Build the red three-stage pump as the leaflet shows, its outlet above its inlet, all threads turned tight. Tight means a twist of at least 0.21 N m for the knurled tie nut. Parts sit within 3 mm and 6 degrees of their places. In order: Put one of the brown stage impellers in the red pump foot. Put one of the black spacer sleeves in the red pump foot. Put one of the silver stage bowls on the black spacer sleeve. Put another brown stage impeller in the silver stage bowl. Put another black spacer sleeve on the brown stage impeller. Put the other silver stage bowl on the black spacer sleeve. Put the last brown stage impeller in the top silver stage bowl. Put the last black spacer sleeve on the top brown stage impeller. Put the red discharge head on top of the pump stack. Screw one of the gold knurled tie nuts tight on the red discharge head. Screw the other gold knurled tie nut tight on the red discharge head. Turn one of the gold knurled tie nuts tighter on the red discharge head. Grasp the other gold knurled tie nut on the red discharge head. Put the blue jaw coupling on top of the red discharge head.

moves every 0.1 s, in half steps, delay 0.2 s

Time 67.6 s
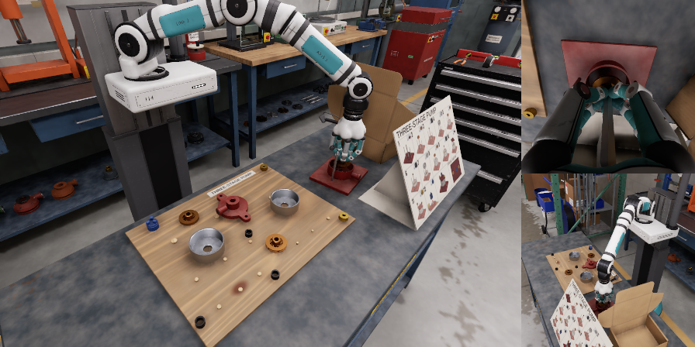C536 R575630459500600501600500505008t500487645i513496645m507509645r492509645l488495646e487518475

R499502504500542500500
R497502505500518498500
R495502505500484498500
R493502504500464500500
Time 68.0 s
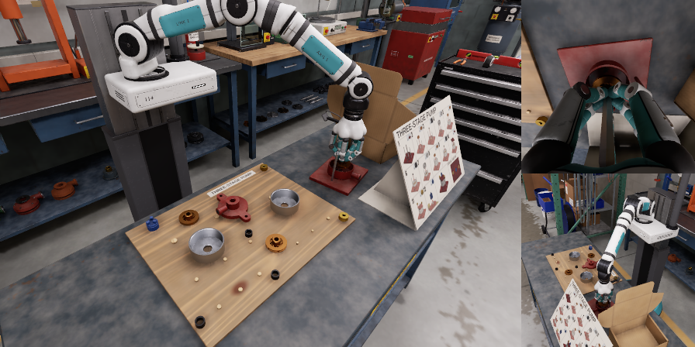C536 R575630459500600500599500485008t500487645i512495645m507509645r493509645l487496646e487518475

R492502502500464500500
R492502500500498500500
R493502497500532502500t500510494i486503492m492486490r511488490l516506490
R495502497502536502500
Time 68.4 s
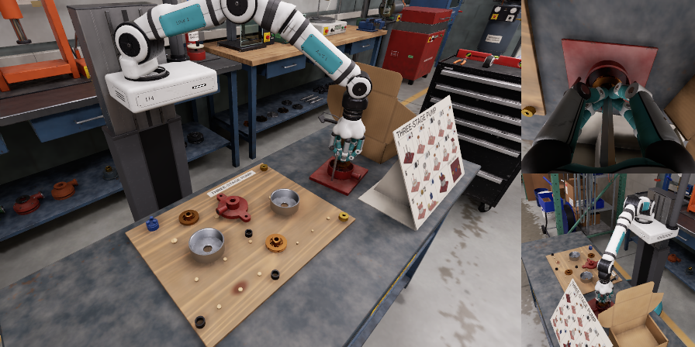C536 R575630459501600500600499505008t500488645i512496645m506510645r492509645l487495646e487516475

R495502497502522500500
R497502497500488500500
R500502498500460500500
R498502500500478500500i486505490m489487489l515504490
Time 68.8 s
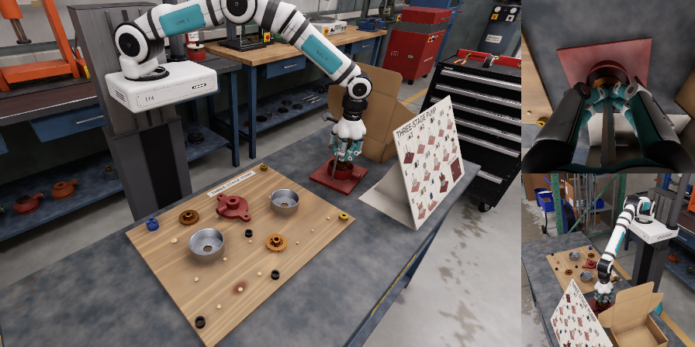C536 R575630458501600501599499487008t500488645i513495645m508509646r494510645l488496646e487517475

R496504501500508500500
R496506501500512500500
R496506501i486504491m491487490
hold
